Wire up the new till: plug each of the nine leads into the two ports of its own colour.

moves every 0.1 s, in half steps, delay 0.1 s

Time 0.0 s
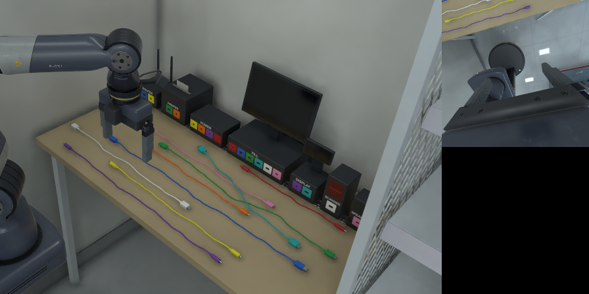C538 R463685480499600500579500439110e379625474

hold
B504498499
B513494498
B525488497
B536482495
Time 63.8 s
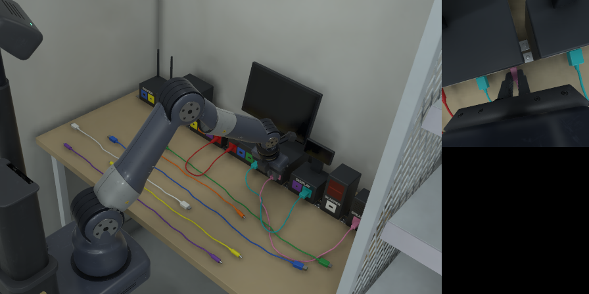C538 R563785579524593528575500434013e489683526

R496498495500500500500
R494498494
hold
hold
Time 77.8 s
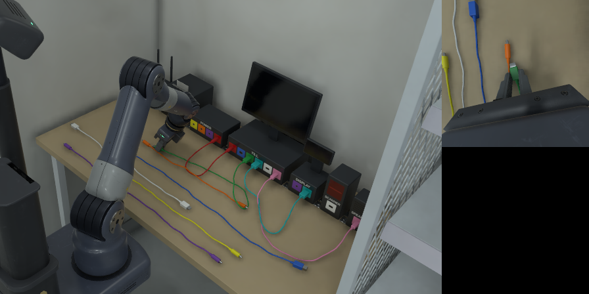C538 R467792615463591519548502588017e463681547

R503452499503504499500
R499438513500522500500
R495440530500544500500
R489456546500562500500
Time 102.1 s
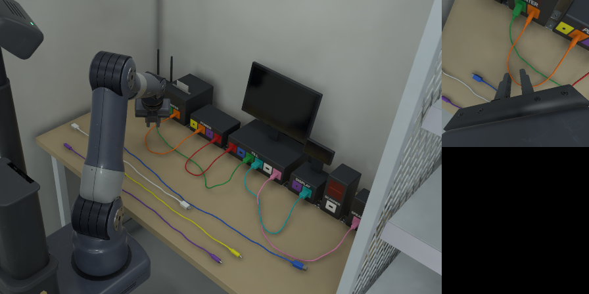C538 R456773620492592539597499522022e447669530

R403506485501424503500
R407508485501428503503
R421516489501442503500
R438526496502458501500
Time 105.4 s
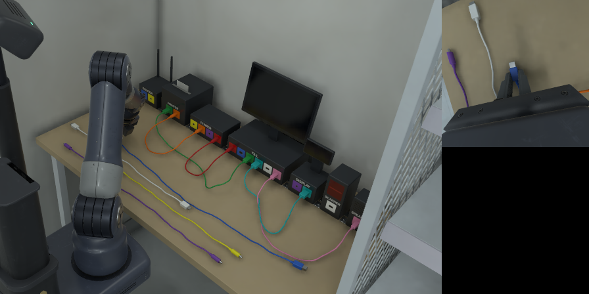C538 R427791622468591526565501576015e443677547

R507438538502536501500
R507456559500552500500
R509474575500566500500
R510486580500572500500
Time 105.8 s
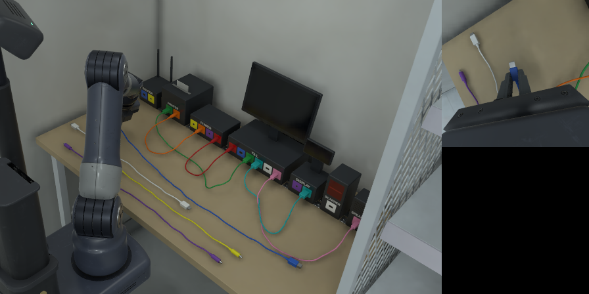C538 R428779630476591533581501558015e441675543

R510488580502574501500
R509492578503574499500
R510494576501574498500
R510498576500574500500
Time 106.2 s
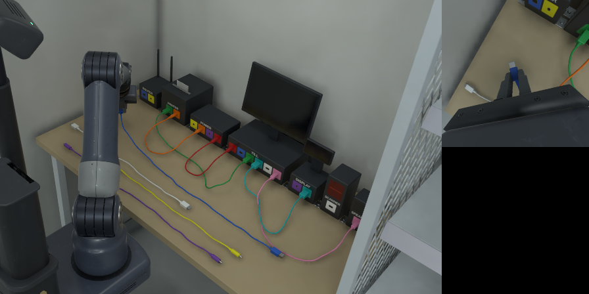C538 R430777648497591541600500508015e437680551

R511502574502572501500
R511506574503572499500
R513510573500568500500
R521520564500550500500
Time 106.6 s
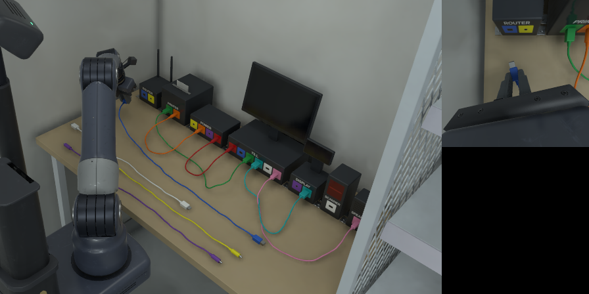C538 R432778664519591537590499456015e432693564

R527528551503528499500
R527526539503512499500
R521522526
R513512513
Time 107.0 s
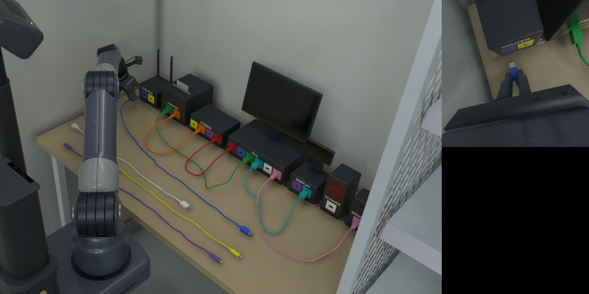C538 R437783677528591531575499434015e431710576

hold
hold
hold
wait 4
R499496497
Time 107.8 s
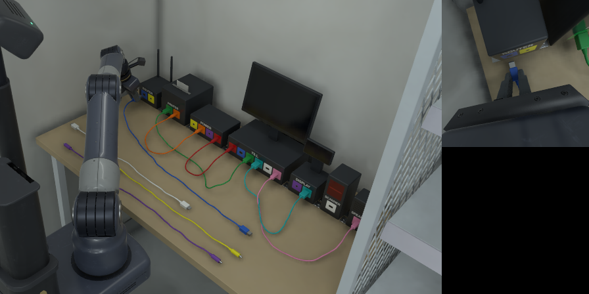C538 R439785678528591531576499435015e432713578

hold
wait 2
R507498504
R515496514502502501500
R518496516
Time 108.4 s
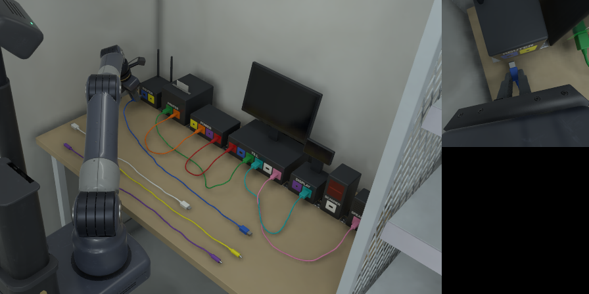C538 R439785680528591531576499434015e432715579

R516498513503500499500
R515498514
R516498515502500497500
R518498516
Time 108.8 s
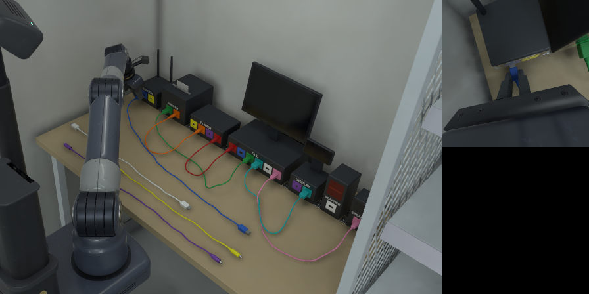C538 R442785682528591532575500434015e433718580

R520498520505500496500
hold
hold
R505498503504500501500
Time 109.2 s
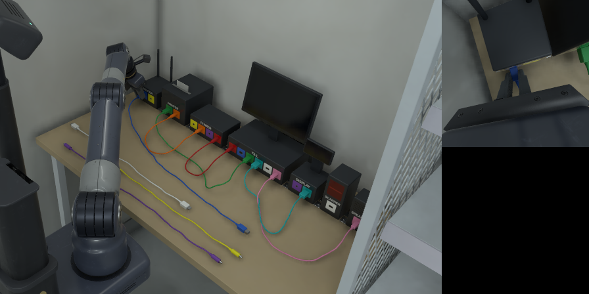C538 R443785684528591531575499434015e433722582

R498498496503500502500
R497498493502500501500
R497498493
hold
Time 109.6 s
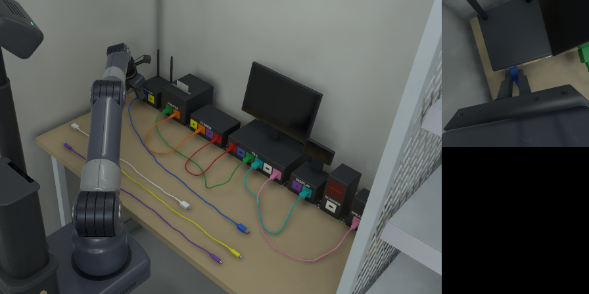C538 R443785683527591532575500434015e434719581

hold
R503498499
R506498502498500499511
hold
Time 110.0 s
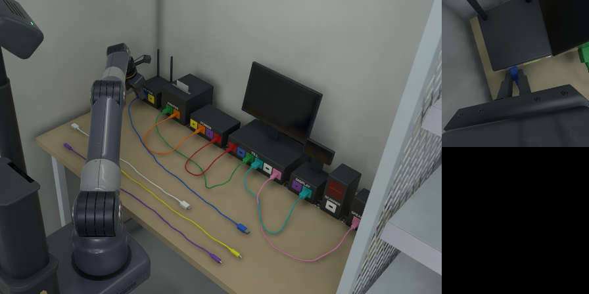C538 R443785683527591531575500434015e434720581

hold
hold
R499492497
R492476490
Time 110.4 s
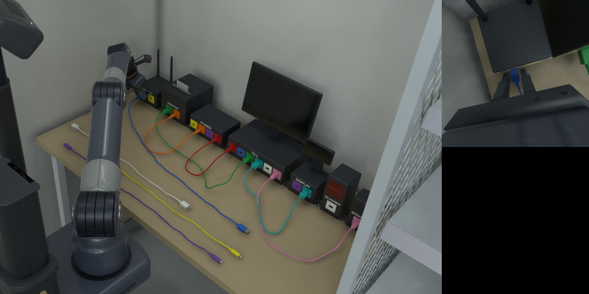C538 R443785684528591531575499434026e434721582

R484456477
R471438453502502501500
R470434428500506500500
R505452403500518500500
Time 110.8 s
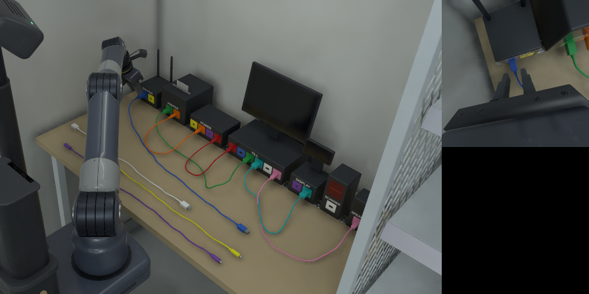C538 R439775677528591532575500433026e432711577

R547482387499530502500
R573496380499536502500
R576502383497536501500
R578502384497536501500
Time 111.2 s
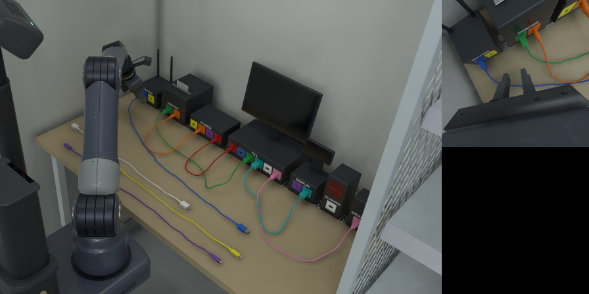C538 R451771651534591524556500417026e436686558

R578502384499536502500
R580502385499536502500
R581504383497536501500
R579502382497538501500
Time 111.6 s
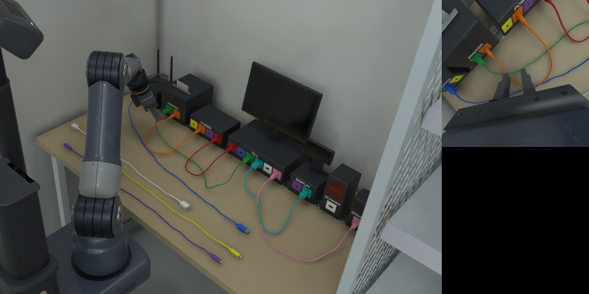C538 R466772629538591515535501406026e441678548

R577502385499536502500
R577502385499536502500
R578502384499536502500
R578500384499536502500
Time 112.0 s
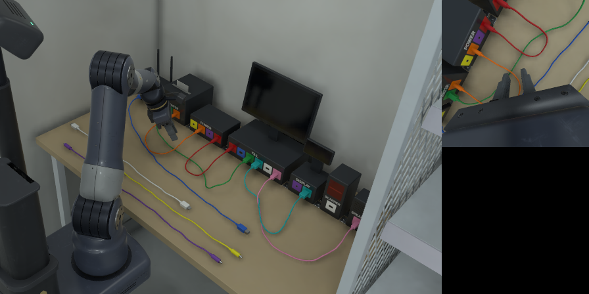C538 R483772604539592504509500400026e446671535

R578500384499536502500
R576502383499538502500
R575502384498536499500
R577502385498536499500
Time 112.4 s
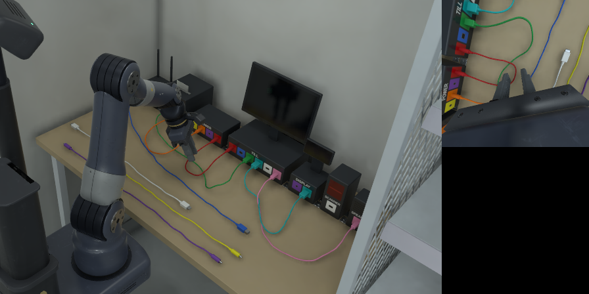C538 R499773579537593493482500402026e450667523

R577502385499536502500
R577502385499536502500
R577500385500536500500
R576500387500536500500
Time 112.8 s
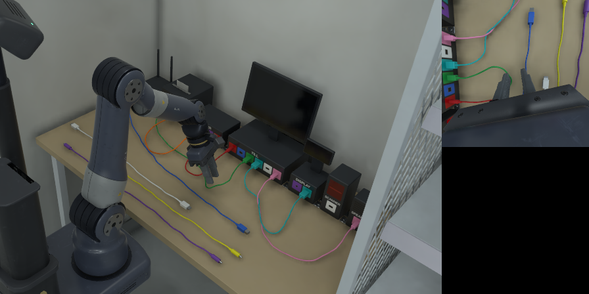C538 R518773552533593483454500411026e455665513

R574504390500534500500
R564514408498528499500
R549524432498520499500
R534530458
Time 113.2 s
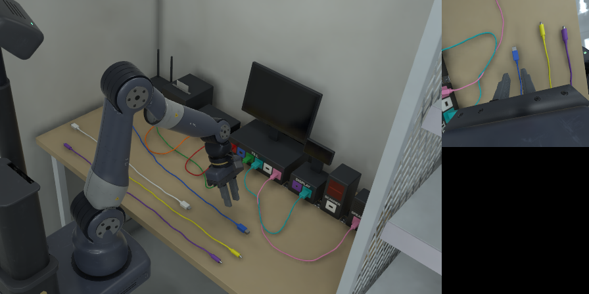C538 R529776534529593477437500422026e459666510

R520532480
R509520494
hold
R500498500500502500500
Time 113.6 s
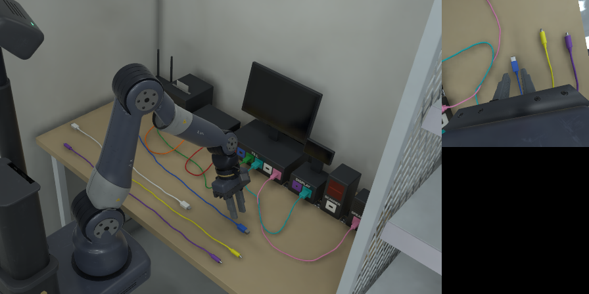C538 R533781530528593476435500424026e465667512

hold
R500500500500500500500
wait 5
R500500500
hold
hold
R500500500
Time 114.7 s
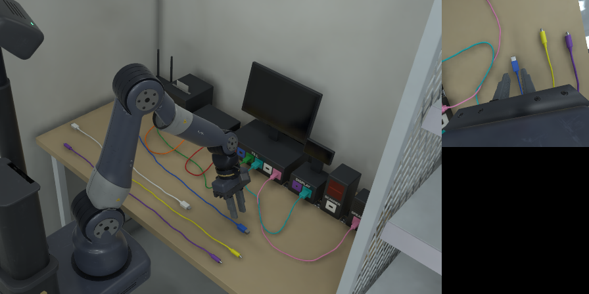C538 R533781530528593476435500424026e465667512

hold
R501502498
R503514495500504500500
R507528493500506500500
R511538490500506500500
R510542488500506500500
